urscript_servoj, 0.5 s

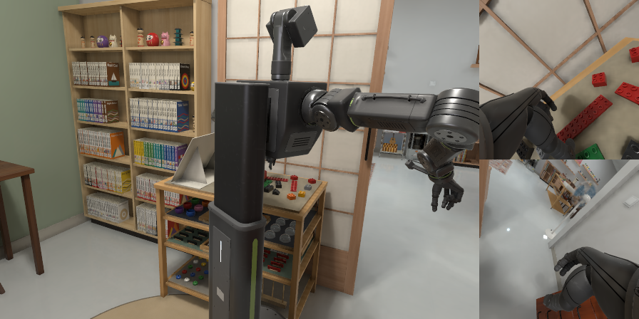R joints 30 96 -59 126 37 -42 69, 404 -399 199, 0 0 -100, 98 -17 0, 41, tips 13 12 105, 20 66 106, 5 66 105, -8 33 55, -18 33 50. L joints 25 74 -55 91 33 -46 76, 471 505 89, 0 -1 -100, -81 -59 1, 34, tips 13 -6 99, 13 -68 92, 5 -37 62, -8 -34 55, -18 -33 50. Torso joints 772. Base. Camera -644 -793 578, 55 80 -25, 83 -56 3
servoj([0.5218, 1.6842, -1.0364, 2.2028, 0.6522, -0.7365, 1.2098]) # right
rq_move(125) # right
set_thumb([0.013, 0.012, 0.105]) # right
set_index([0.020, 0.066, 0.106]) # right
set_middle([0.005, 0.066, 0.105]) # right
set_ring([-0.008, 0.033, 0.055]) # right
set_little([-0.018, 0.033, 0.050]) # right
servoj([0.4437, 1.2918, -0.9547, 1.5806, 0.5706, -0.7952, 1.3318]) # left
rq_move(149) # left
set_thumb([0.013, -0.006, 0.099]) # left
set_index([0.013, -0.068, 0.092]) # left
set_middle([0.005, -0.037, 0.062]) # left
set_ring([-0.008, -0.034, 0.055]) # left
set_little([-0.018, -0.033, 0.050]) # left
set_torso([0.772])
set_base([0.000, 0.000, 0.0000])

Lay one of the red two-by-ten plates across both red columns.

servoj([0.5211, 1.6851, -1.0381, 2.2034, 0.6490, -0.7346, 1.2127]) # right
rq_move(124) # right
set_ring([-0.008, 0.034, 0.055]) # right
servoj([0.5018, 1.1678, -1.0057, 1.4227, 0.5232, -0.7793, 1.3371]) # left
rq_move(168) # left
set_thumb([0.013, -0.011, 0.092]) # left
set_index([0.013, -0.064, 0.091]) # left
set_ring([-0.008, -0.034, 0.056]) # left
set_base([0.000, 0.000, -0.0001])
